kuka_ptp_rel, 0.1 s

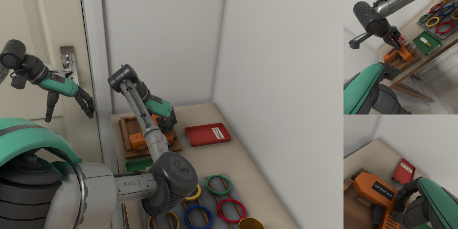R joints 65 21 -61 92 21 -110 92, 563 -99 60, -1 1 -100, 71 -70 -1, 22, tips 15 29 125, 24 65 125, 6 66 125, -10 40 66, -22 39 59. L joints 28 28 -18 138 46 -101 6, 392 96 129, 0 0 -100, -73 69 0, 96, tips 15 12 123, 21 -106 124, 4 -106 125, -13 -107 122, -28 -104 102. Torso joints 233. Base. Camera -71 -519 659, 70 41 -58, 53 -85 3

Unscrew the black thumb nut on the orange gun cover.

R: PTP_REL {A1 0.55, A2 1.11, A3 -1.08, A4 1.11, A5 1.03, A6 1.30, A7 -1.21}
R: GRIP(0.0)
R: SET_thumb({thumb_x 2.0, thumb_y 15.6, thumb_z -5.6})
R: SET_index({index_x -1.0, index_y -6.9, index_z -2.0})
R: SET_middle({middle_x -1.0, middle_y -6.8, middle_z -2.5})
R: SET_ring({ring_x 0.0, ring_y 0.0, ring_z -2.0})
R: SET_little({little_x 0.8, little_y 1.0, little_z -2.1})
